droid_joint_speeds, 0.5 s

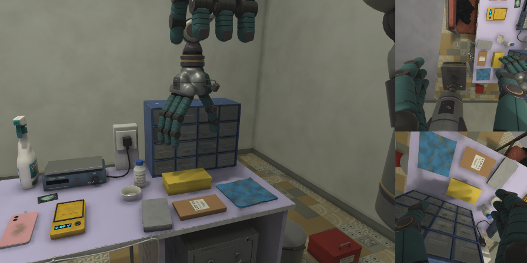R joints 23 37 -11 100 -18 36 -38, 593 -532 978, -2 2 -100, 93 37 -1, 194, tips 0 -112 232, 37 110 234, 0 110 234, -37 110 234. L joints -38 51 -15 64 -6 75 120, 738 -149 1300, 0 0 -100, 0 -100 0, 202, tips 0 120 232, 37 -117 234, 0 -117 234, -37 -117 234. Torso joints 241. Camera 925 338 1257, -36 -89 -29, -93 37 3

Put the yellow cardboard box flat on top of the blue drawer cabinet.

[0.00, 0.41, -0.13, -0.20, 0.20, -0.23, 0.49, 0.04, 0.000, 0.000, 0.000, 0.000, 0.000, 0.000, 0.000, 0.000, 0.000, 0.000, 0.000, 0.000, 0.00, 0.00, 0.00, 0.00, 0.00, 0.00, 0.00, 0.00, 0.000, 0.000, 0.000, 0.000, 0.000, 0.000, 0.000, 0.000, 0.000, 0.000, 0.000, 0.000, 0.000]
